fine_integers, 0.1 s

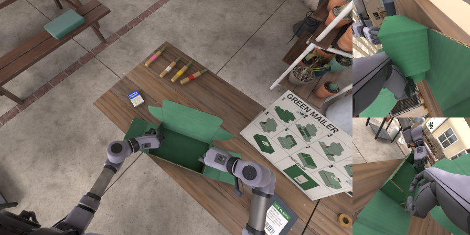R 340 -93 84, 21 8 -98, 6 99 9, 4, tips 17 32 108, 22 57 109, 5 44 65, -12 43 56, -28 40 52. L 406 168 45, 89 -5 -45, 5 100 0, 0, tips 13 -36 109, 21 -49 108, 5 -45 63, -12 -43 56, -28 -40 51. Base. Camera 214 17 811, 35 11 -93, 31 -95 0
34002,-9317,8423,969,29311,1244,407,1677,3155,10780,2177,5694,10930,500,4430,6477,-1176,4282,5610,-2770,4003,5151,40555,16831,4486,484,20340,-342,0,1282,-3570,10901,2103,-4875,10802,500,-4521,6257,-1177,-4279,5570,-2775,-4019,5102,0,0,0

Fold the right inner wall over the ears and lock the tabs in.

33646,-11143,10814,1047,30168,2463,2068,1577,1855,10780,2277,7094,10930,500,4330,7177,-1182,4228,6050,-2671,3803,5751,40319,16723,4140,560,19874,-328,0,2008,-5948,9293,2003,-3083,9320,500,-4506,6271,-1158,-4206,5638,-2748,-4005,5139,12,13,1
